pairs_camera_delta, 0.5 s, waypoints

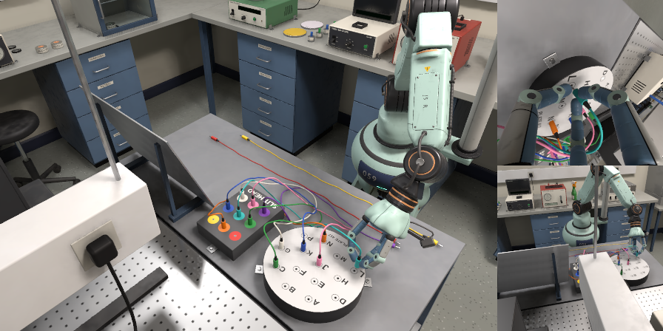R 248 212 811, -47 85 24, -71 -20 -67, 14, tips 0 -23 146, 9 0 142, -12 1 144. Base. Camera 766, -4 -78 -63

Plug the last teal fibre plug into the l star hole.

position x=-4 y=+6 z=+4 grip=-14 thumb thumb_x=+0 thumb_y=+0 thumb_z=+0 index index_x=-14 index_y=-1 index_z=-7 middle middle_x=+16 middle_y=-2 middle_z=-8 | base forward=+0 left=+0 turn_left=+0.0
